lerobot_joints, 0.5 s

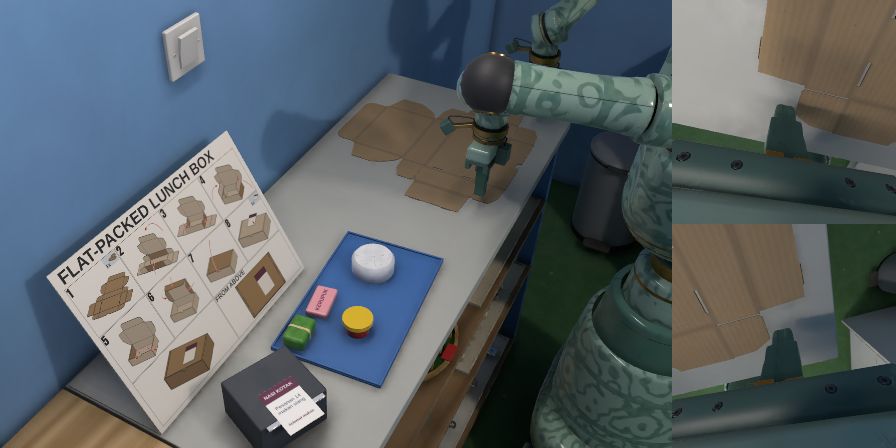R joints 96 47 -110 116 103 -87 98, 416 -214 48, 1 -5 -100, -1 -100 5, 0. L joints 109 28 -127 113 106 -71 103, 411 145 46, -1 6 -100, 1 -100 -6, 0. Torso joints 315. Base. Camera 60 1347 971, 38 -66 -64, -87 -50 0
{"right_j1.pos": 95.6, "right_j2.pos": 47.1, "right_j3.pos": -110.4, "right_j4.pos": 116.4, "right_j5.pos": 102.6, "right_j6.pos": -87.5, "right_j7.pos": 98.2, "right_grip.pos": 0, "left_j1.pos": 109.1, "left_j2.pos": 28.0, "left_j3.pos": -127.3, "left_j4.pos": 113.1, "left_j5.pos": 106.3, "left_j6.pos": -70.6, "left_j7.pos": 102.8, "left_grip.pos": 0, "t1.pos": 315.5, "forward.pos": 0.0, "left.pos": 0.0, "turn_left.pos": 0.0}

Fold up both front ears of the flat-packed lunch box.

{"right_j1.pos": 90.0, "right_j2.pos": 44.2, "right_j3.pos": -110.9, "right_j4.pos": 111.7, "right_j5.pos": 97.2, "right_j6.pos": -83.7, "right_j7.pos": 96.1, "right_grip.pos": 0, "left_j1.pos": 103.8, "left_j2.pos": 25.8, "left_j3.pos": -128.4, "left_j4.pos": 108.9, "left_j5.pos": 101.6, "left_j6.pos": -68.3, "left_j7.pos": 103.6, "left_grip.pos": 0, "t1.pos": 315.4, "forward.pos": 0.1, "left.pos": -0.2, "turn_left.pos": 0.0}
